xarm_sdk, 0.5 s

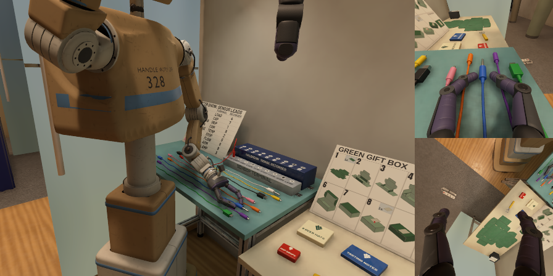R 417 -398 1372, 0 0 -100, 0 100 0, 126, tips 0 -74 146, 0 74 147. L 318 127 850, 77 -53 -37, -56 -83 0, 21, tips 0 19 146, 0 -19 147. Base. Camera 413 -678 1352, -25 92 -29, 96 27 3
right.set_servo_cartesian([416.7, -398.4, 1372.0, 179.9, -0.1, 180.0])
right.set_gripper_position(850)
right.move_thumb(0.0, -74.4, 146.1)
right.move_index(0.0, 73.6, 146.7)
left.set_servo_cartesian([317.8, 126.7, 850.2, 179.7, -68.4, -34.1])
left.set_gripper_position(143)
left.move_thumb(0.0, 18.7, 145.8)
left.move_index(0.0, -19.1, 146.7)
base.move(0.0, 0.0, 0.0)

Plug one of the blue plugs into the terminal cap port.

right.set_servo_cartesian([417.2, -398.7, 1371.7, 179.9, -0.2, 180.0])
left.set_servo_cartesian([317.5, 126.8, 844.6, 180.0, -67.9, -34.4])
left.set_gripper_position(4)
left.move_thumb(0.0, 12.4, 146.4)
left.move_index(0.0, -11.9, 146.9)
